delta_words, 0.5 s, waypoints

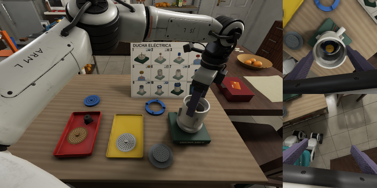R 391 105 -24, 0 100 0, 89 0 -45, 128. L 205 352 344, 0 100 0, 63 0 78, 93. Base. Head 27 41. Camera 508, 0 66 76, 100 0 0

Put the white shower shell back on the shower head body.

R right 0 L down 10 close 10 B500500500
